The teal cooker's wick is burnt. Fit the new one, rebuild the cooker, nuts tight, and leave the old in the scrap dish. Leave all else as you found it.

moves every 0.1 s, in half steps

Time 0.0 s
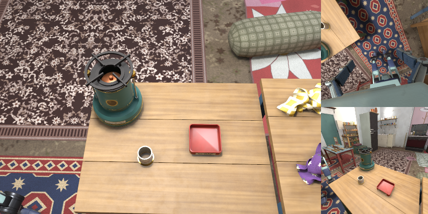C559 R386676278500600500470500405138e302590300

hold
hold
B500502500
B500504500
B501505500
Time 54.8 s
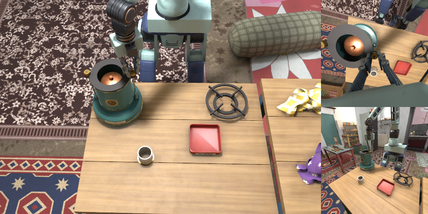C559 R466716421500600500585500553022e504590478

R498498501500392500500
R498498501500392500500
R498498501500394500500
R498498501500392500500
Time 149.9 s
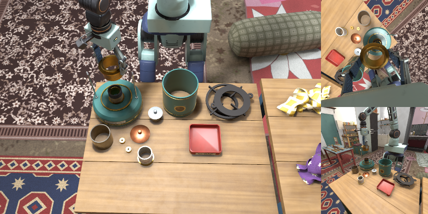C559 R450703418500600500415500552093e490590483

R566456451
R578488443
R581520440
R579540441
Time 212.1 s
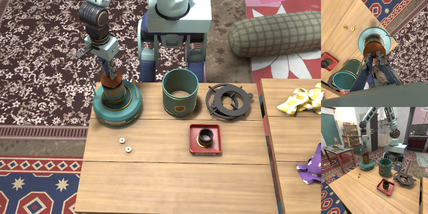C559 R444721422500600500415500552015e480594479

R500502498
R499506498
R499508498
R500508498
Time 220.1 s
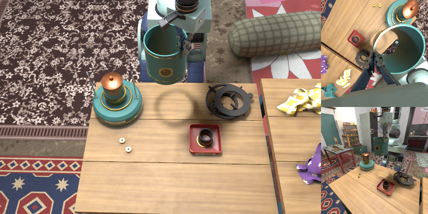C559 R510681414500600500418500558002e508587498

R404448495
R400460496501500504500
R396472495
R394482494
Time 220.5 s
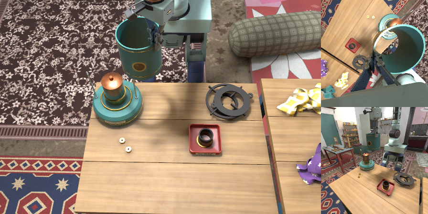C559 R490674413499600500418499558002e506587498

R392492494503500503500
R392502494
R403512494
R417518496
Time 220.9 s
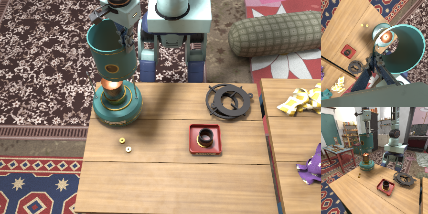C559 R465675412499600501418499557002e500587491

R445520497
R471518499
R489510501
R496502499
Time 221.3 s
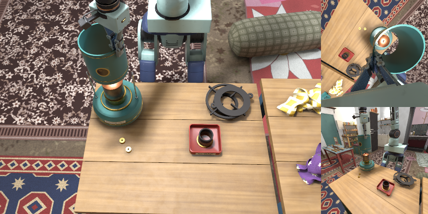C559 R459678412499600501418498558002e497588488

hold
hold
R501498502501500502500
hold
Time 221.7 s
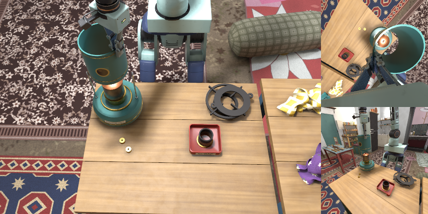C559 R459678412498600501418498558002e497588488

R502500500
R502514499500500502500
R502532499
R500556498500500502500
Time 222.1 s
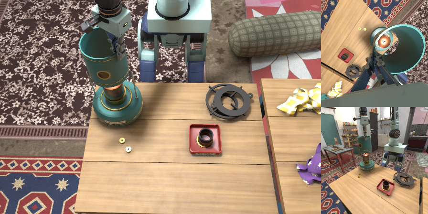C559 R459682412498600501418498558002e497588488

R500576500
R500586500e475508477
R500590500
R500590500
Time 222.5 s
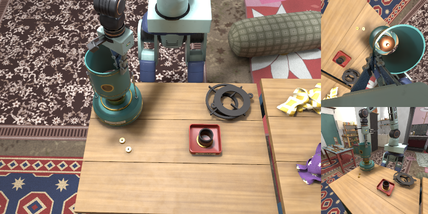C559 R459704412498600500418498558002e492590483

R502586500
R502578500
R500562500
R500544500
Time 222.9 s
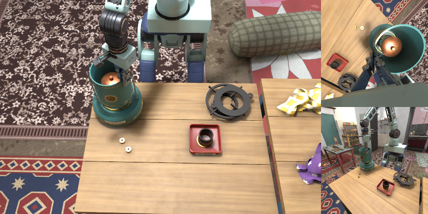C559 R459720411498600500418498558002e486593475

R500530502
R500524502
R500522500
R500520500
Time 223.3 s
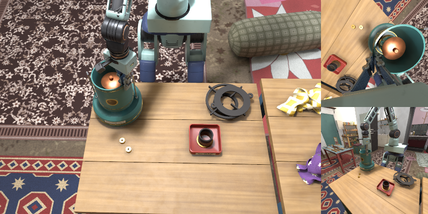C559 R459725412498600500418498558002e484595471

R500514500
R500508500
hold
hold
R500498500
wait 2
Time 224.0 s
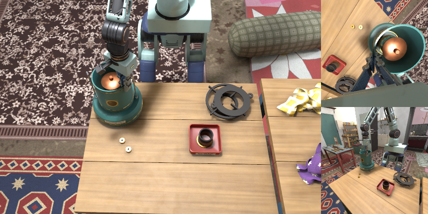C559 R459728412498600501418498558002e483596470

hold
R500500500500500500518
hold
hold
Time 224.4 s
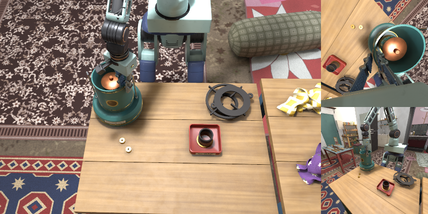C559 R459727411498600500418498558024e483596470

hold
R500494500
R500478500
R501458502
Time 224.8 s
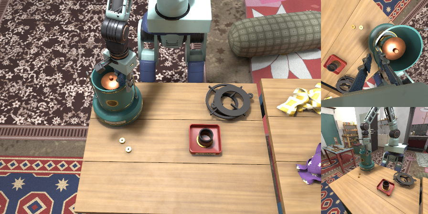C559 R459724411498600501418498558024e484595471

R501434502
R510426502
R529440501
R553462503500496500503
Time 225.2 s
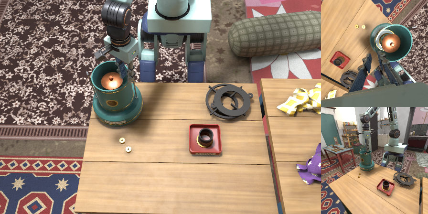C559 R464710412498600500418498557024e490591479

R581484506500494500500
R599502506500492498503
R606518506502492499500
R604528505500492498500
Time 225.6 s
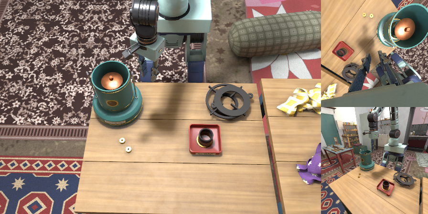C559 R485712413498600500415498552029e497589483

R604532505500490498500
R604534505500490498504
R600538504500492498500
R601542507499492498500
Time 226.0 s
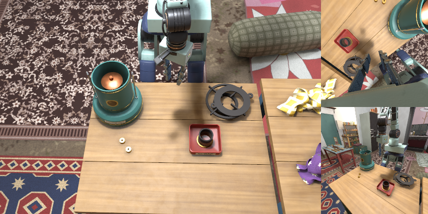C559 R508720414498600501411498546033e501590479

R600542504499490498500
R599544506500490498505
R598546504500490498500
R598546504499492498500e522522446
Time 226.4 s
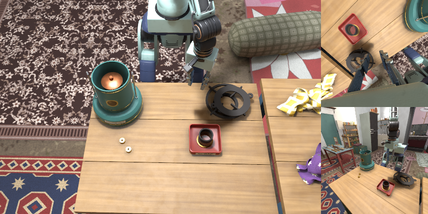C559 R528729415498600501409498540038e505593469

R597546506499492498500
R597548506499490498504
R596550505499490498500
R596550505500490498500
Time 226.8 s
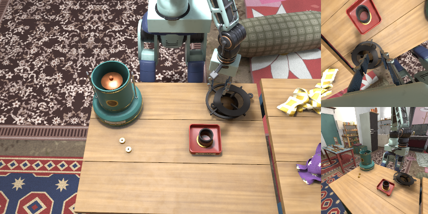C559 R549739416499600500406499534042e514600456

R596552505500490498503
R594554505499492498505
R594554505499492498500
R590554504498492500500
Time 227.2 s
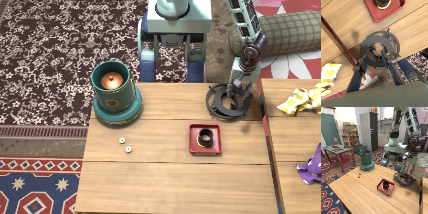C559 R570751417500600501404499527047e529610447

R580552503498494500500
R565546506499496498500
R540534504
R520522501
